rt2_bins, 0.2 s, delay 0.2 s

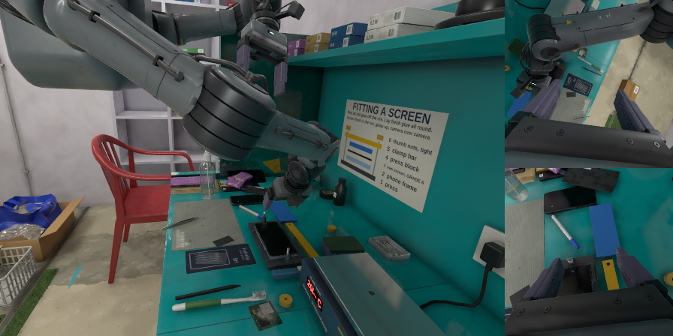R 470 17 836, -12 63 -77, 98 19 0, 86. L 381 -98 1178, -5 -46 -88, -87 -41 27, 88. Base. Camera 319 -706 1185, 8 95 -31, 100 -7 4

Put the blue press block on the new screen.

0 134 154 115 134 129 127 43 128 128 128 128 128 128 16 128 128 128
